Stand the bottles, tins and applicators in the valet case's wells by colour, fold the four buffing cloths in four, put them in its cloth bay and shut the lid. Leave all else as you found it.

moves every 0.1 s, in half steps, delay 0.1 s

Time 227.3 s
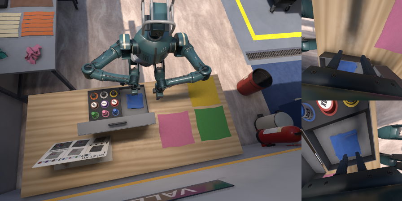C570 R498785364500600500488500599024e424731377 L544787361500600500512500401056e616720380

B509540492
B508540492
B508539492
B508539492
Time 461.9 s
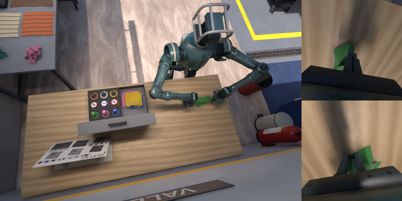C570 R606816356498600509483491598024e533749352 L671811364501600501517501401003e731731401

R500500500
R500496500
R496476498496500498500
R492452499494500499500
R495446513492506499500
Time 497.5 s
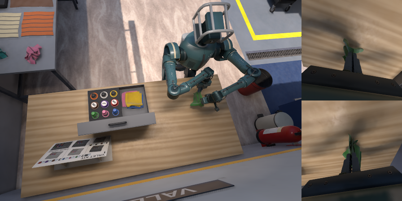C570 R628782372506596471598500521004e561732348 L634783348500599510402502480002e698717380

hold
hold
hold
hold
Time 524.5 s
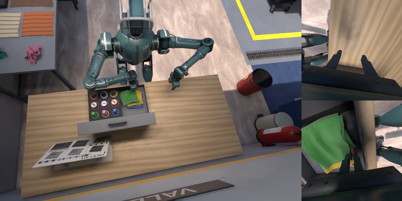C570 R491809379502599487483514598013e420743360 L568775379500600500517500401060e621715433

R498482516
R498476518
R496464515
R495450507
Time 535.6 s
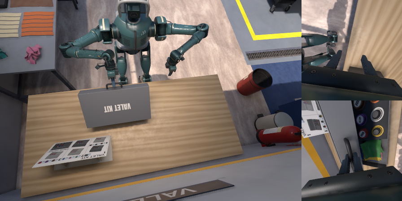C570 R459752364509585448484553583012e383723409 L563775411500600500517500401060e615715464

R493566557516500502500e481518510
R494566553514500502500
R494566549514500500500
R495566543514500500500
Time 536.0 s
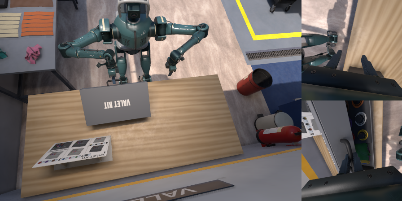C570 R457765376508589456483545588012e379727412 L563775410500600500517500401060e615715464

R496564537514502500500
R498560532512502501500
R497556529510502501500
R499550522510502499500
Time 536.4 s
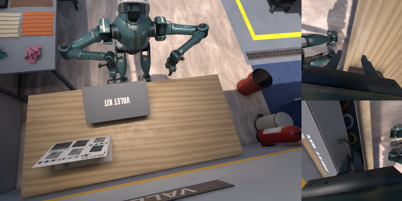C570 R455778383506593463482538591012e378732412 L563775410500600500517500401060e615715464

R500542518510500499500
R501524510
hold
hold
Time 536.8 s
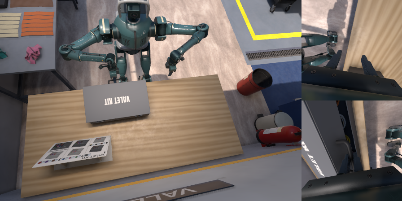C570 R455784385506594466482534592012e377735412 L563775410500600500517500401060e615715464

hold
R502512504504502500500
R501526508
R501534510506500499500
R501536510508500499500
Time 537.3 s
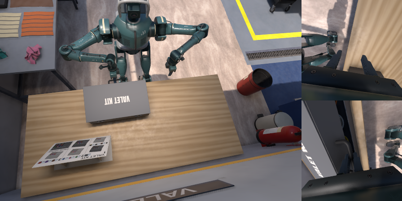C570 R455787387505594467482533593012e377736412 L563775410500600500517500401060e615715464

R501534510508502499500
R501532508506502499500
R503530506506502499500
R503526506e504508498
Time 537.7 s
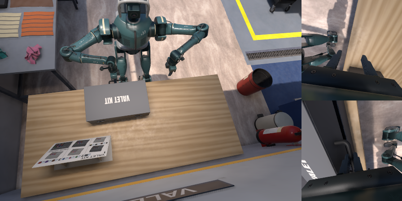C570 R454794389504596472482529594012e377739412 L563775410500600500517500401060e615715464

R502522504504502500500e500504498
R502522504506500499500e500504498
R502522504e500510500
R502524504e502508498
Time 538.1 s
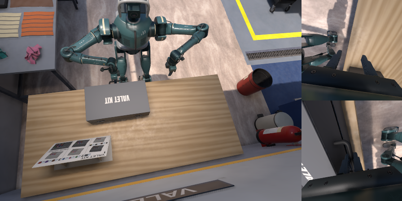C570 R454797389504596473482527595012e378740412 L563775411500600500517500401060e615715464

R502522504
R502518504
hold
R502514502
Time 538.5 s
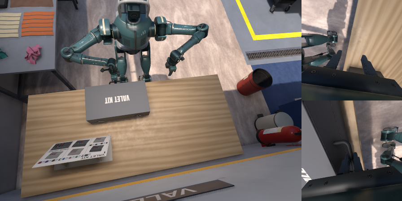C570 R454799389504596473482527595012e378740412 L563775411500600500517500401060e615715464

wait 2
R502508504
R502506502504502500514
hold
R502504502
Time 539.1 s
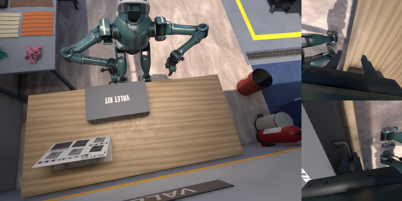C570 R454800390504597475482526595021e378740411 L563775410500600500517500401060e615715464

hold
R500498500500500498500
R500486502
R499472506
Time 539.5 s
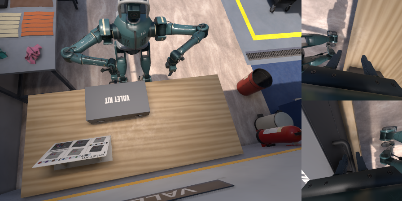C570 R455799390505597475482526595026e377740412 L563775410500600500517500401060e615715464

R499454512
R502440516502500502540
R506434519506500501540
R511436523508500501540
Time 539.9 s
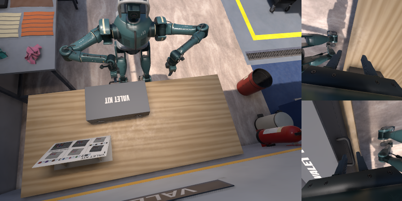C570 R455787393504597476482524595037e378735412 L563775410500600500517500401060e615715464

R513436523510502501540
R515436524512502503534
R515436524512500503500e523460487
R517438524512500503500
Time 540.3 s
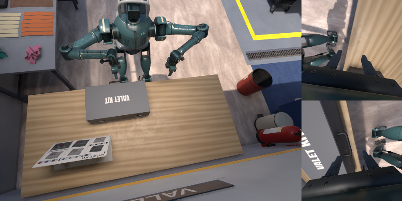C570 R458774398503599484483516597073e382728409 L563775410500600500517500401060e615715464

R517438522512500503500
R515440522510500501500
R512454519508502501500
R508470513506502501500
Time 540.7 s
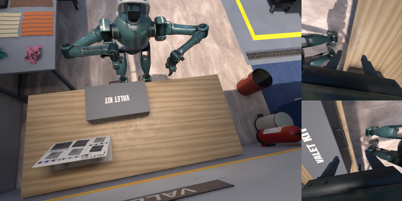C570 R461762403502600491483509598080e386722407 L563775410500600500517500401060e615715464

R505486505
hold
R500500500
hold
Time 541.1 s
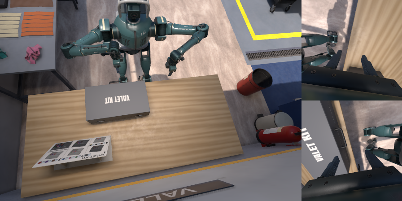C570 R462760404501600493483507598080e387721406 L563775410500600500517500401060e615715464

hold
hold
hold
hold
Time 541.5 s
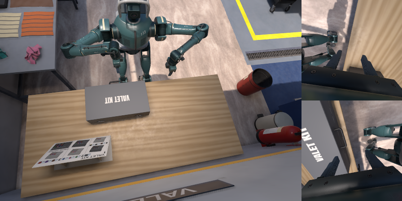C570 R461760404501600493483507598080e387721406 L563775410500600500517500401060e615715464

hold
hold
hold
hold
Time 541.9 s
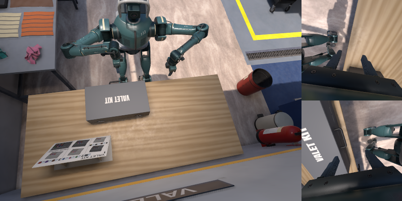C570 R461760404501600493483507598080e387721406 L563775410500600500517500401060e615715464

done
